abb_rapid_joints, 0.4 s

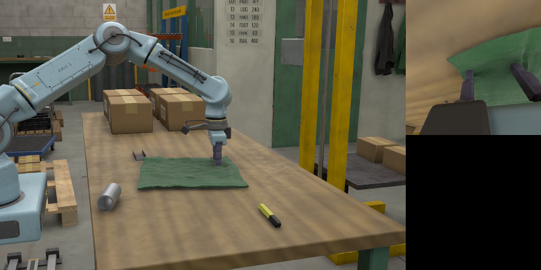R joints -26 56 -35 76 15 69 -23, 676 77 16, 0 0 -100, -19 -98 0, 60. Torso joints 495. Base. Camera 285 -1154 369, 27 94 -21, 96 -27 0
MoveAbsJ [-25.8,55.6,-35.3,76.3,15.0,68.5,-22.8], vmax, fine, tool0;
g_MoveTo 59.6;
Set_torso [495.2];
Set_base [0.0,0.0,0.0];

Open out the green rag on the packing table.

MoveAbsJ [-25.3,56.3,-35.0,75.2,15.0,68.9,-23.0], vmax, fine, tool0;
Set_base [0.0,0.2,0.0];
